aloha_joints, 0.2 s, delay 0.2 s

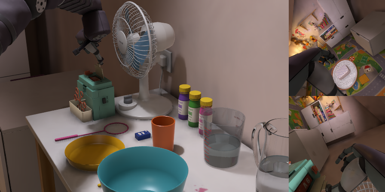R joints 44 43 -5 52 57 31 -113, 645 -757 922, 38 -41 -83, 92 24 30, 40, tips 14 3 139, 15 81 141, 7 35 80, -9 32 70, -22 32 62. L joints -82 51 -62 95 12 34 25, 593 -53 1063, 0 0 -100, -100 0 0, 114, tips 15 24 137, 21 -109 141, 4 -109 141, -13 -110 136, -28 -111 118. Torso joints 500. Camera -800 -230 1421, 82 -41 -40, -46 -89 -2
[-1.429, 0.884, -1.089, 1.659, 0.208, 0.595, 0.428, 1.00, 0.015, 0.024, 0.137, 0.021, -0.109, 0.141, 0.004, -0.109, 0.141, -0.013, -0.110, 0.136, -0.028, -0.111, 0.118, 0.764, 0.759, -0.091, 0.906, 0.986, 0.538, -1.978, 0.35, 0.014, 0.003, 0.139, 0.015, 0.081, 0.141, 0.007, 0.035, 0.080, -0.009, 0.032, 0.070, -0.022, 0.032, 0.062, 0.500]

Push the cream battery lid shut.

[-1.429, 0.884, -1.089, 1.658, 0.208, 0.595, 0.428, 1.00, 0.015, 0.024, 0.137, 0.021, -0.109, 0.141, 0.004, -0.109, 0.141, -0.013, -0.110, 0.136, -0.028, -0.111, 0.118, 0.773, 0.688, -0.025, 1.080, 1.063, 0.448, -2.111, 0.35, 0.015, 0.002, 0.139, 0.015, 0.081, 0.141, 0.007, 0.035, 0.079, -0.009, 0.032, 0.069, -0.022, 0.032, 0.062, 0.500]
